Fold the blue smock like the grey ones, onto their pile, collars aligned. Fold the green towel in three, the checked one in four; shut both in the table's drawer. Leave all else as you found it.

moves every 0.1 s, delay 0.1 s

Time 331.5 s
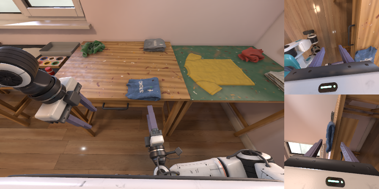C550 R508617319487500599500600500080e589598256 L448597298517598511504489599060e369539260

L525525521515504497500
L525525521515504496505
L523521519515504496500
L520518516515503497505
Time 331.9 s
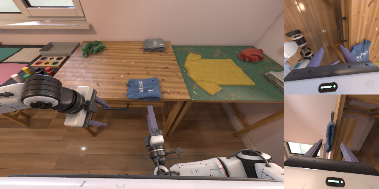C551 R507617319487500599500600500080e589598256 L459608307523593530509468594071e371546264

L517514513516503498500
L515510511517502498505
L514508510517501498500
L513507510517501498505
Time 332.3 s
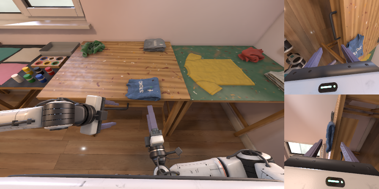C550 R508617319487500599500600500080e589598256 L466613313527582550511446583081e374554265

L514507509517502498500
L514507509517502499506
L514507510517501499500e508521499
L513507510517501498505
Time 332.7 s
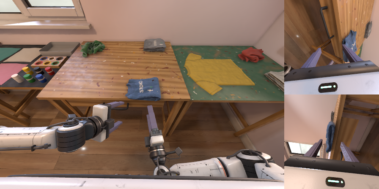C550 R508617319487500599500600500080e589598256 L472617317530567568511427567092e377563264

R500500501 L512505509517501498500
R500500502 L510504508516501498505
R500499505 L508501507516500498500
R501500506500500499503 L506499506517499497506
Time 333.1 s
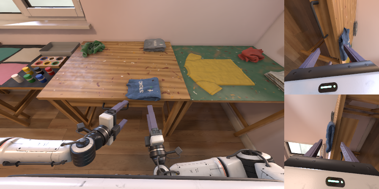C550 R508617320487500599500600500080e589598257 L477619320532548582509412547102e381573262

R501500506 L506499506517499497500
R500500506 L506498505517499497505
R500500507 L506498505516499497500
R500500507 L505499505516499497506
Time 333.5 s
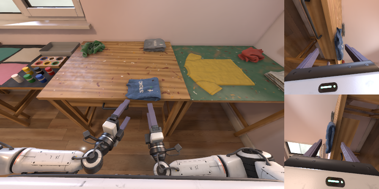C551 R508617323487500599500600500083e589597257 L480619322533524591504403524113e385581258

R501500508 L506499507516499497500e515515501
R500500511 L507498509515499497500e517513504
R499500520 L509497517510499498500e516509508
R497499528 L511498524e513504512
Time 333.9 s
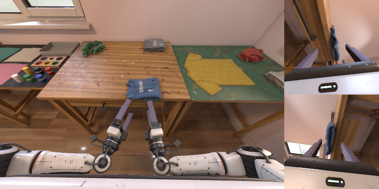C551 R508617327487500599500600500083e589597259 L483619326532501595500400501119e391588258

R497500528 L510498528
R498500523500500500500 L508499525
R498500516 L506500519
R498500511 L504500514
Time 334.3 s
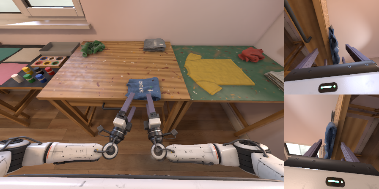C551 R507617338487500599500600500083e587595263 L487618337532500595500400500119e397589262

R500499506 L503500507
R500500502
hold
hold
hold
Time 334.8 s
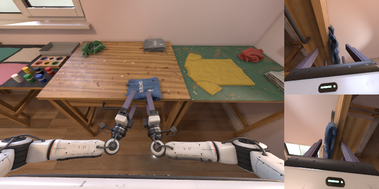C550 R506617341487500599500600500083e587595265 L488618340532500595500400500119e398589264

hold
R500500500500500500484
Re500498503
hold
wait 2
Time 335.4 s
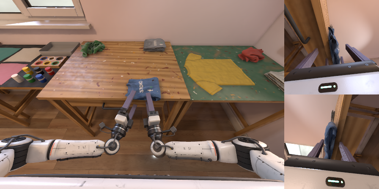C551 R506617341487500599500600500067e587594265 L488618340532500595500400500119e398589264

hold
R500500500500500500484
hold
hold
hold
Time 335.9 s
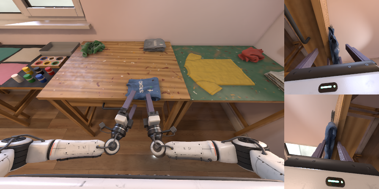C550 R506617341487500599500600500051e586594265 L488618340532500595500400500119e398589264

R501500500500500500483
hold
R500500500
hold
R500500500500500500483
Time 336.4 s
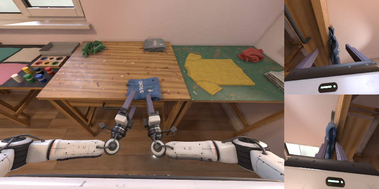C550 R506617341487500599500600500034e587594265 L488618340532500595500400500119e398589264

hold
hold
hold
R500500500500500500492
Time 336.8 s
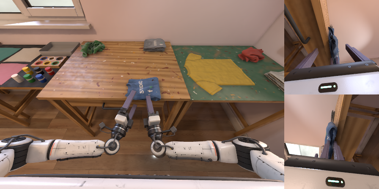C550 R506617341487500599500600500017e587594265 L488618340532500595500400500119e398589264

R500500500500500500492
hold
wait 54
R499500495
R497499490
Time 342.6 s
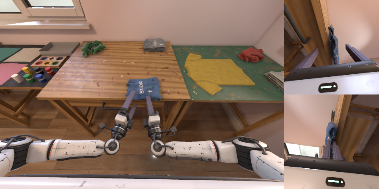C551 R506617340487500599500600500009e587594265 L488618340532500595500400500119e398589264

R497498487
R497498488
R498499493
hold
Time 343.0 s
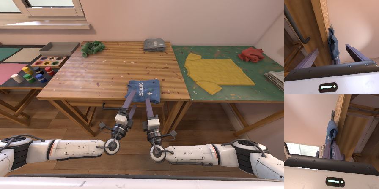C550 R505616336487500599500600500009e586595263 L488618340532500595500400500119e398589264

hold
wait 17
R499499495
R498499490
R497499486
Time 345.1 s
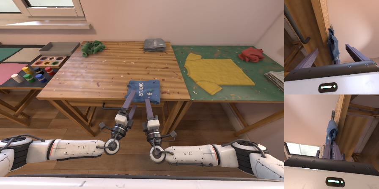C551 R505616335487500599500600500009e586596263 L488618340532500595500400500119e398589264

R496498485
R496497484
R496497484e497502497
R497498487
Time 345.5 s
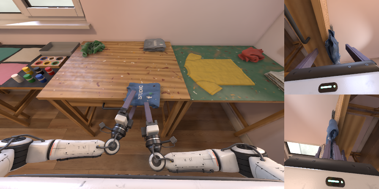C551 R503615327487500599500600500009e585598260 L488618340532500595500400500119e398589264

R498498490
R499499494
hold
hold
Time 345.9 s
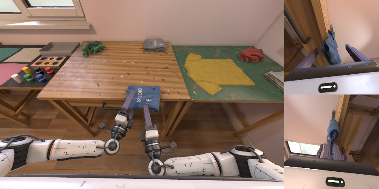C550 R503615324487500599500600500009e585598259 L488618340532500595500400500119e398589264

R500500500
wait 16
R500500499
R499499495500500504500 L500499501
R497497490500500508500 L501499501
R497496488500500509500 L501498501501500500500
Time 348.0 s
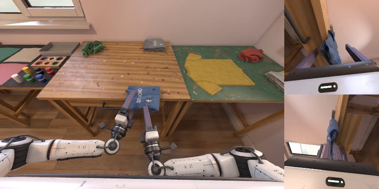C551 R502614322487500599496600500009e585599259 L488618340532500595500400500119e398589264

R497496489501500508500 L501498501
R499498493501500505500
R500499498500500502500 L500499501
R500500500
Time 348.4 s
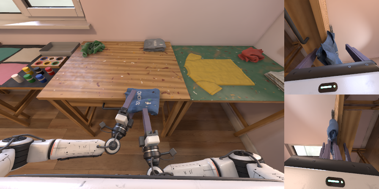C550 R501613318487498599487599500009e584600256 L488617340532499595500400499119e399589264

hold
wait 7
L500500500500500501485
hold
hold
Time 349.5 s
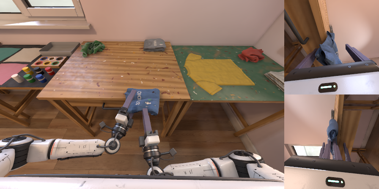C551 R501613318487498599486599500009e584600256 L488617340532500595501400499119e398589264

hold
hold
hold
L500500500500500500485
hold
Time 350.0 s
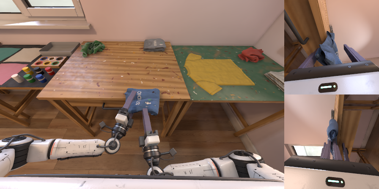C551 R501613318487498599486599500009e584600256 L488617340532500595501400499104e398589264

hold
hold
L500500500500500500485
hold
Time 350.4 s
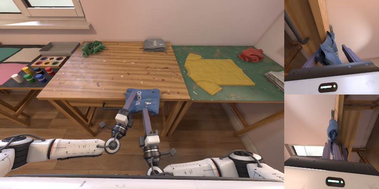C551 R501613318487498599486599500009e584600256 L488617340532500595501400499079e398589264

hold
hold
L500500500500500500485
hold
hold
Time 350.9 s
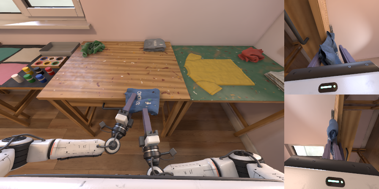C551 R501613318487498599486599500009e584600256 L488617340532500595501400499059e398589264

hold
L500500500500500500485
hold
hold
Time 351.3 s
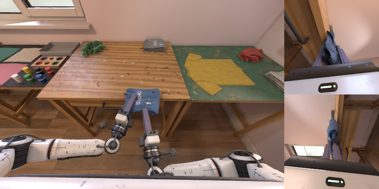C551 R501613318487498599486599500009e584600256 L488617340532500595501400499045e398589264

hold
L500500500500500500485
hold
hold
hold
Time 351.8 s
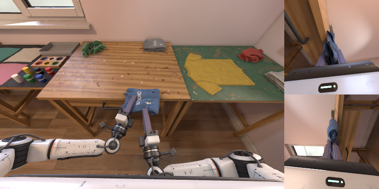C551 R501613318487498599486599500009e584600256 L488617340532500595501400499030e398589264

L500500500500500500490
L500500500500500500490
L500500500500500500494
hold
hold
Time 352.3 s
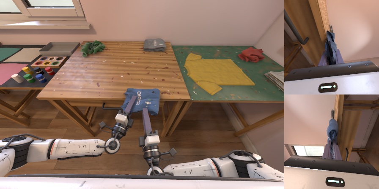C551 R501613318487498599486599500009e584600256 L488617340532500595501400499020e398589264

hold
hold
hold
L500500500500500500492
L500500500500500500492
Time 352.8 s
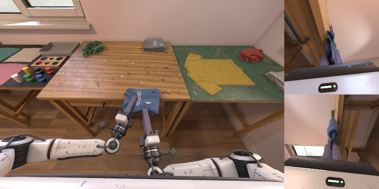C551 R501613318487498599486599500009e584600256 L488617340532500595501400499010e398589264

L500500500500500500495
L500500500500500499495
L500500500500500499495
L500500500500500500500
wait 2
R500501500500500499500
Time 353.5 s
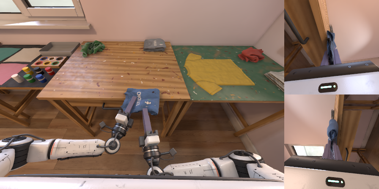C551 R501613318487498599486599500009e584600256 L488617340532500595500400500010e398589264

R501502500500500498518
R502503500500500497500
R502504500500500496540
R502505500500500495540
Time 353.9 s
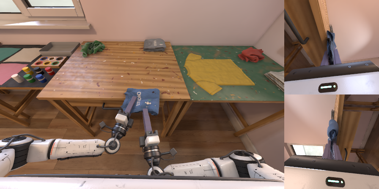C551 R502614318487499599490600500009e584600256 L488617340532500595500400500010e398589264

R502506500500500494540
R503506500500500495540
R505506501500500495540
R508506502500500497540
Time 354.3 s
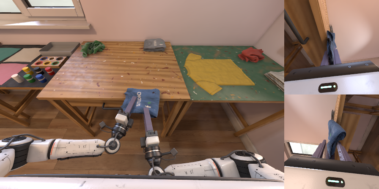C551 R503617319487500599498600500049e585600256 L488617340532500595500400500010e398589264

R510506503500500499540e507496503
R511505503500500500540
R511505503500501500537
R508504502
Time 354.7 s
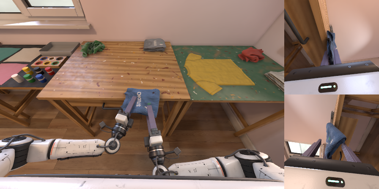C551 R507619320487500599500600500093e588598257 L488617340532500595500400500010e398589264

R506503502500500500500
hold
hold
hold
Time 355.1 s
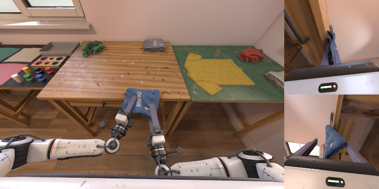C551 R510620320487500599500600500122e590598256 L488617340532500595500400500010e398589264

hold
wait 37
R499503498503500500503
R496506497507500501506
R494508497510500501500
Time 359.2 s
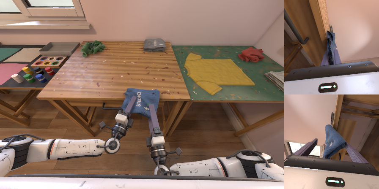C551 R509621320487497599500600503122e589598256 L488617340532500595500400500010e398589264

R495507500510500501500
R496505507508500501500
R496502512505500501500
R497500514504500501500
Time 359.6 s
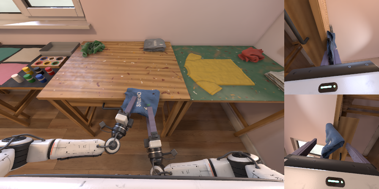C550 R507624321487483598498599517128e583601255 L488617340532500595500400500010e398589264

R498500512503500500500
R499500507
hold
hold
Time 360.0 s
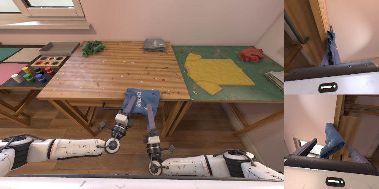C551 R506623325488479597497598521128e580601257 L488617340532500595500400500010e398589264

hold
hold
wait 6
R500497505502500501500
R499494510503500501500
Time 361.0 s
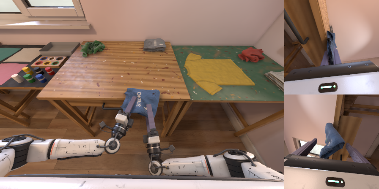C551 R506623326487479597497598521128e580601257 L488617340532500595500400500010e398589264

R499492514504500500500
R499491515504500500500
R499490515504499501500e496495511
R499490514504499501490
